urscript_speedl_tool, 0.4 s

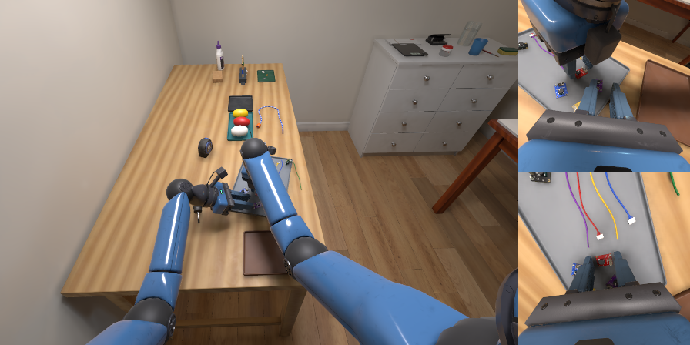R 4 677 575, 8 98 19, 92 0 -40, 38. L -38 654 502, 81 53 25, 30 -1 -95, 26. Camera 707, 0 72 70, 100 0 0

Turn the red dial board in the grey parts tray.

speedl(in_tool([-0.003, -0.001, 0.025, 0.00, 0.00, 0.00]), a=5) # right
rq_move(255) # right
speedl(in_tool([0.000, 0.000, 0.000, 0.00, 0.00, 0.00]), a=5) # left
rq_move(185) # left
